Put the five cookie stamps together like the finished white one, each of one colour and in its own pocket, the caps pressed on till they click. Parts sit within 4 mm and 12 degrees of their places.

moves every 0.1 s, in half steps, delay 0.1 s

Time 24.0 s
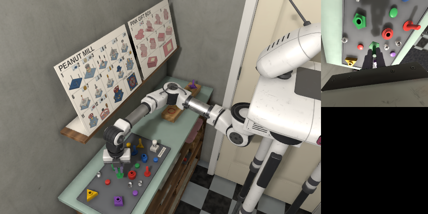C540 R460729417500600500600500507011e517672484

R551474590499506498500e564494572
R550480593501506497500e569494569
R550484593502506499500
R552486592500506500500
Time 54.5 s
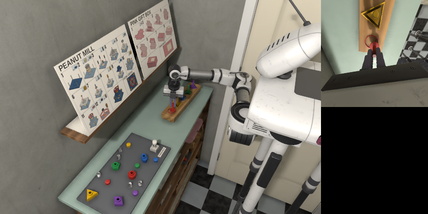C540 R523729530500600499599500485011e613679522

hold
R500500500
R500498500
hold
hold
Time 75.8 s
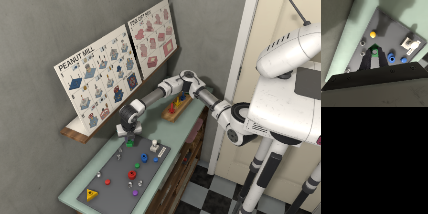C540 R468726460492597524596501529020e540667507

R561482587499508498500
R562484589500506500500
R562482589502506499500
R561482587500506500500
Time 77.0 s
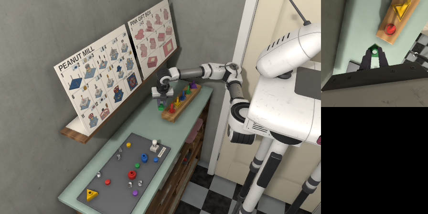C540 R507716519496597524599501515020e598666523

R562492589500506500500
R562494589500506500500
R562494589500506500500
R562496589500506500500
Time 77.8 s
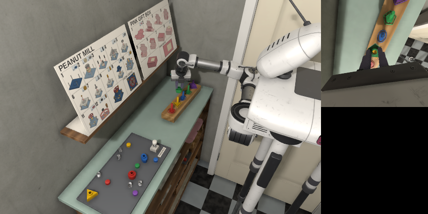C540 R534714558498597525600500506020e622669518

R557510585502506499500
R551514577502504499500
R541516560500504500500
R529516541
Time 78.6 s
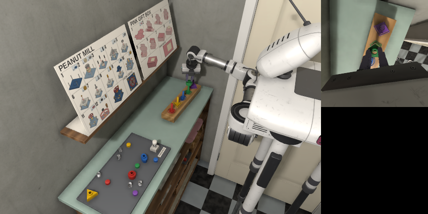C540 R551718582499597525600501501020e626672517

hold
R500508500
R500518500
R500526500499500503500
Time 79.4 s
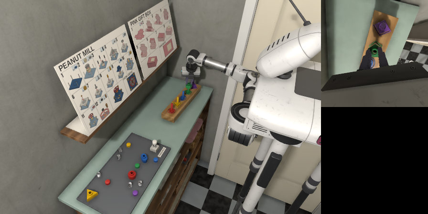C540 R551725582499597525600501500020e626676517

R500532500
R500528500e501524502
R500522500e500520500
R500518500
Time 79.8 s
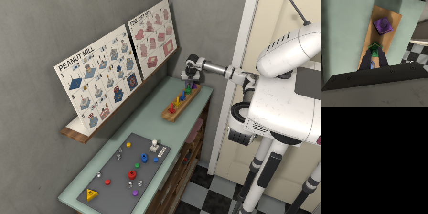C540 R551732582499597525600501500020e626680517

R500514500
hold
hold
hold
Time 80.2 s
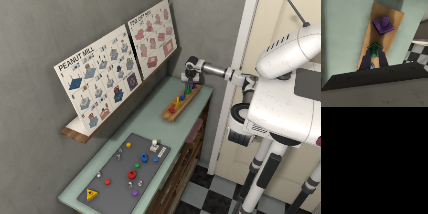C540 R550734582499597525600501500020e626681517

R500502500500500500512
hold
hold
hold
R500500500
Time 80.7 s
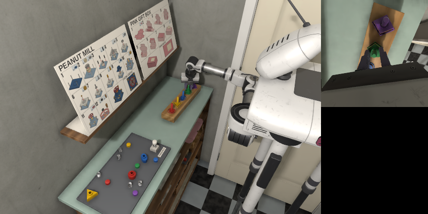C540 R550734582499597525600501500032e626681517

hold
R500484500
R498458501
R492440486498500501503
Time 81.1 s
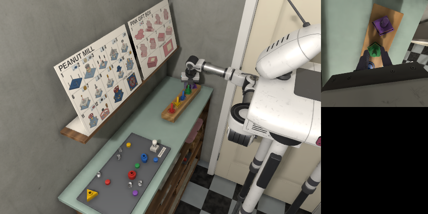C540 R550732582499597525600501500032e626681517

R481436460
R467448436497500499500
R458468414495500498500
R452484403493500499500
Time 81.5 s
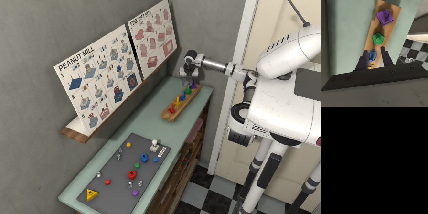C540 R545720572499597524600501500035e626674517

R451490401
R450494400494500501500
R450496400494500501500e475500509
R450498400493498499500
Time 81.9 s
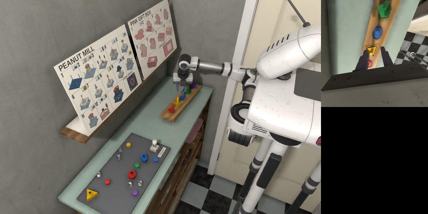C540 R535718550499598520600501500035e624671518

R450498400493498499500
R450498400
R450500400496500500500
R450504400493500499500
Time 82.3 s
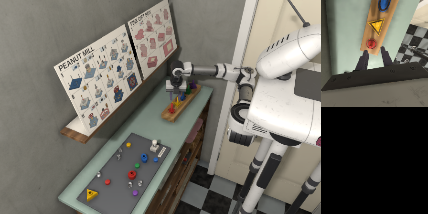C540 R524718528500599516600500501035e616670520

R450504400493500499500
R451506401494500501500
R451506401494500501500
R450508400494500501500
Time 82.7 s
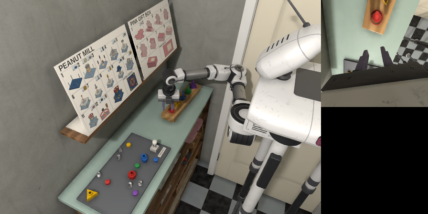C540 R514719507500599512600500500035e603668522

R450510400494500501500
R450512400493500499500
R451514401
R451518401494500501500e410508490
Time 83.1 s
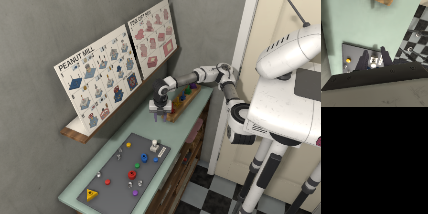C540 R503721485500600508600500500035e586667523

R451520401494498501500e407514484
R452524403494498501500
R452528403494500501500
R456536410494500501500
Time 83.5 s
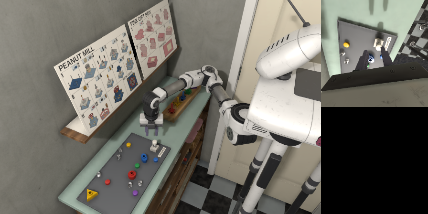C540 R493726464500600504600500501035e565669519

R461544419496500500500
R468548437496500500500
R482546462
R492534481
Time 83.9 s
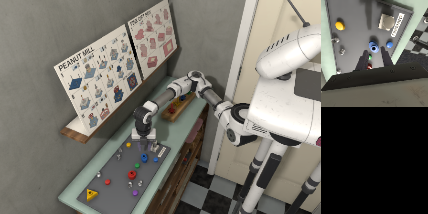C540 R485735448500600501600500501035e549673513

R497516495498500501500
hold
hold
hold
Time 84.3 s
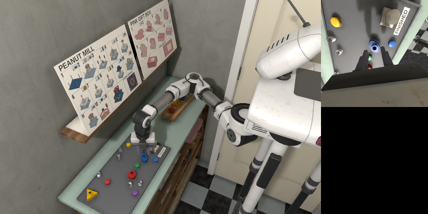C540 R484738447500600500600500501035e547676512

R500510500
R500518500
R500522500
R500522500
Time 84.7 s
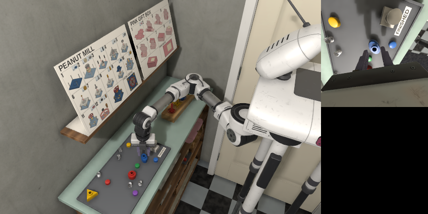C540 R484741447500600500600500501035e547677512

R500518500
R500510500
hold
hold
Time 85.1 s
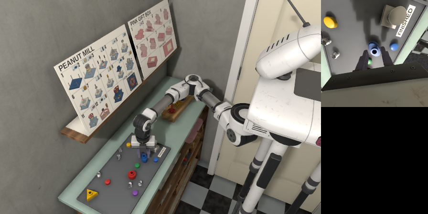C540 R484744447500600500600500501035e547678512

R500500500500500500465
hold
hold
hold
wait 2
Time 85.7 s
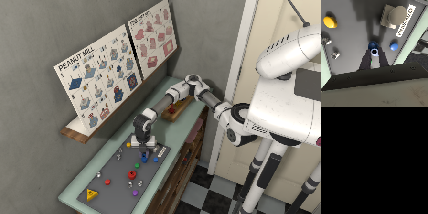C540 R484744447500600500600500501021e547678512

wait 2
R500474500
R502446504500502500500
R511426521500508500500
R520420541500516500500
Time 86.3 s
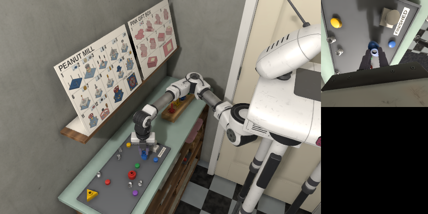C540 R485736447500600500600500499021e547675512

R528424560500520500500
R535436572500520500500
R539448581499520498500e578486526
R542458586499520498500
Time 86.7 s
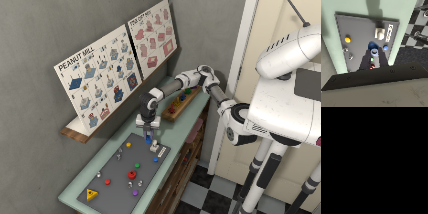C540 R491721461499600500599501485021e560668517

R542466591500520500500
R545472592502520499500
R546478593502520499500
R544484594500520500500
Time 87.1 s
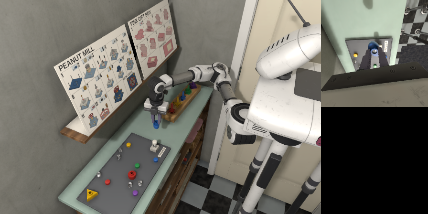C540 R501714480500600500595500470021e579666522

R544488594500520500500
R545490596502520499500
R545492596502520499500
R547496595500520500500
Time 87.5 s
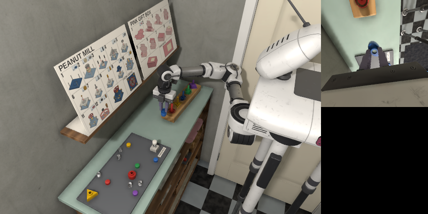C540 R510711501499600500590500456021e596667523

R547500595500520500500
R545502596500520500500
R544502594502520499500
R544504594502520499500
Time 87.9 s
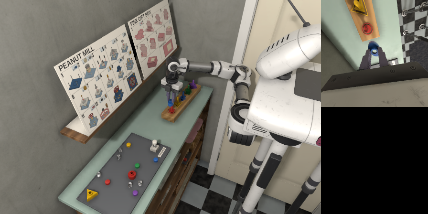C540 R520711522499600499582500443021e609668521

R547508595500520500500
R547512595500520500500
R546514593502520499500
R543514593502520499500
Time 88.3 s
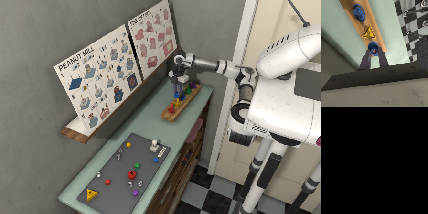C540 R530713543499600499573500431021e616670520

R542516586500520500500
R537518578500518500500
R529518562502512499500
R521516543502510499500
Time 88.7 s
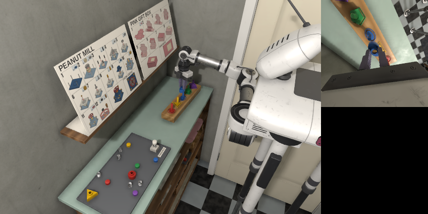C540 R539717561499600499562500422021e618672519

R511510524
hold
hold
R499500498
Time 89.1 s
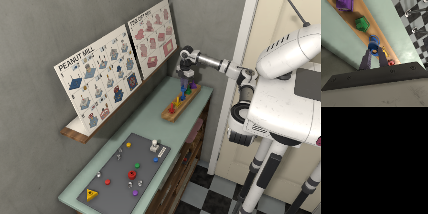C540 R541718565500600500560500420021e618673520

R499502498
R499508498500498500500
R499518498
R499526498500498500500
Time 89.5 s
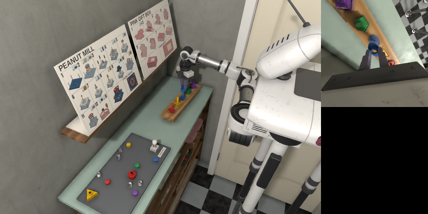C540 R541720565500600500561500421021e618673520

R500530500
R500530500
R500532500
R500534500
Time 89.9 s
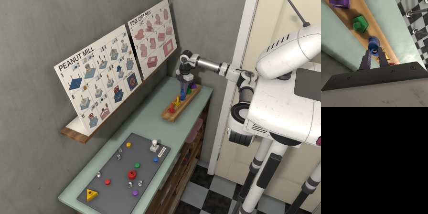C540 R540726565500600500561500421021e619676520

R500534500
R500528500
R500522500
R500516500
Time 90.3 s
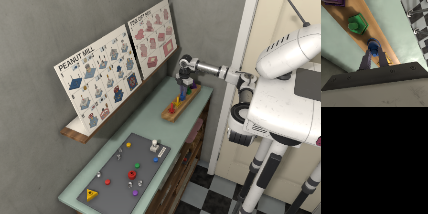C540 R540733565499600500561500421021e619680520

R500512500
R500508500
hold
R500500500
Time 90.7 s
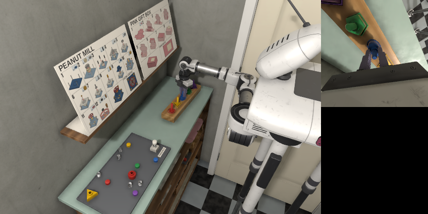C540 R541735565500600500561500421021e619681520

hold
R500500500500500500511
hold
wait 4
R500496500
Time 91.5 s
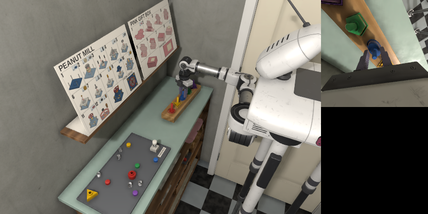C540 R540735565500600500561500421032e619681520

R500472500e500496500
R496446497500498500503e496482500
R481442474500494500500
R466452446501488497500
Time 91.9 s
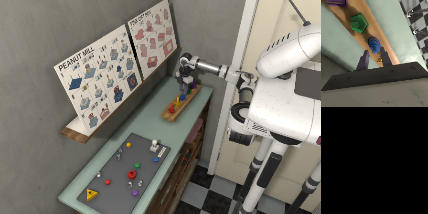C540 R540728564499600500562500421032e619679520

R450468425503484496500
R443484412504480495500
R441494407503480496500
R441496407503480496500
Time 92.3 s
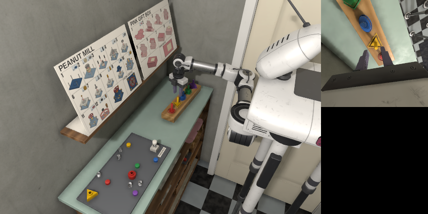C540 R529722547502600503572500430035e615674521

R443500408504480498500
R442502406504480498500
R441502407503480496500
R441502407503478496500
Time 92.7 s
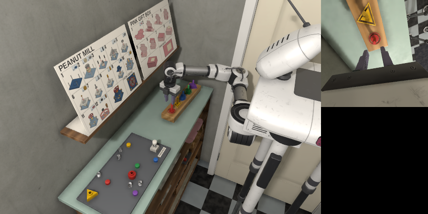C540 R517722527504600506581500442035e606672522

R441504407504478498500
R441506407504480498500
R441506407504480498500
R441506407504480498500e415498494
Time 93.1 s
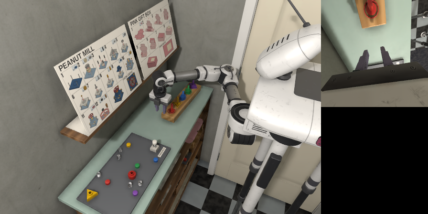C540 R504723506505599509589500455035e591670523

R441506407504480498500e410502490
R441506407504480500500
R441508407504480500500
R441508407504480500500
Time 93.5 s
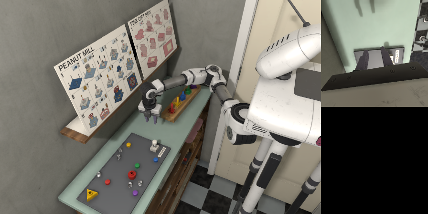C540 R491724486504599514595500469035e571669521

R442508409504480498500
R441508407504480498500
R441510407504478500500
R439510408505478502500
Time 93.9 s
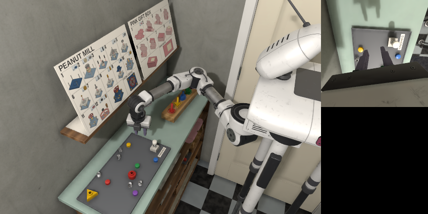C540 R478726466504598517599499484035e550668513

R439510408504480500500
R439512408504480500500
R439512408503480501500
R440512410504480503500
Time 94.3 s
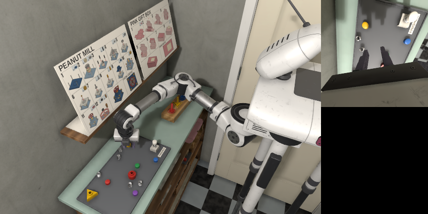C540 R465728446501598521600499500035e531668499

R440512410505480502500
R437512409505478502500
R437514409505478502500e442516411
R438514411504480503500e448520408
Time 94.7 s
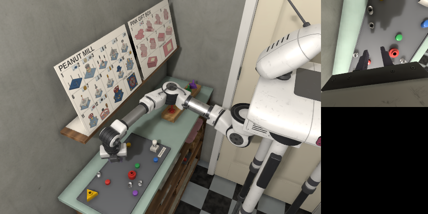C540 R452731426497597525599500515035e516669481

R436516412504480503500
R435516413504478503500
R436516419504480503500
R439516429504482503500
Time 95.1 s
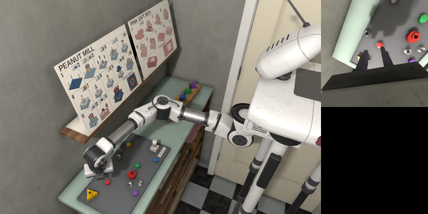C540 R438734407492596527595499530035e506673460

R447516444504484503500
R461514462504488503500
R478508480
hold
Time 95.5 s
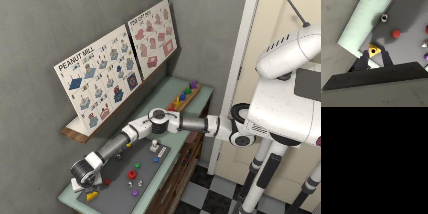C540 R428738396489595529592499539035e502677441

hold
hold
hold
hold
R498508501
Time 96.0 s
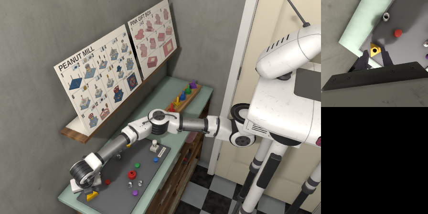C540 R428738396488595528592500539035e502677440

R498518501497500499500
R498524501
R498524501
R500518500
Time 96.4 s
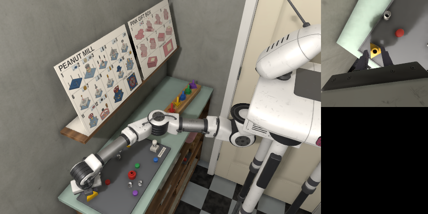C540 R427741396488595527592500539035e502678440

R500510500
hold
hold
R500500500500500500465
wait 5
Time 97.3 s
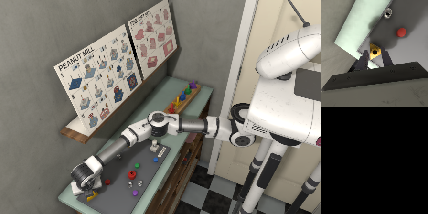C540 R427743396488595527592500539035e502680440

hold
hold
hold
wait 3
R500474500
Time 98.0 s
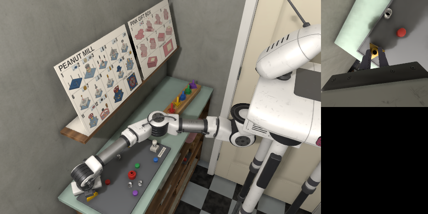C540 R427743396488595527592500539021e502680440

R503448505
R523446533500498500500
R544460565500496500500
R555470584500496500500
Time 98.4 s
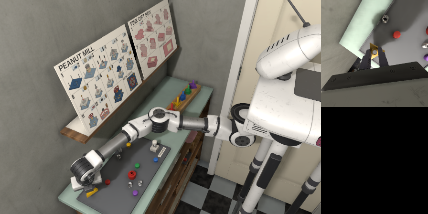C540 R429735399488595527592500540021e502675445

R558474587499496498500
R560478586499496498500
R558478587499496498500
R559480588501496497500e550486593
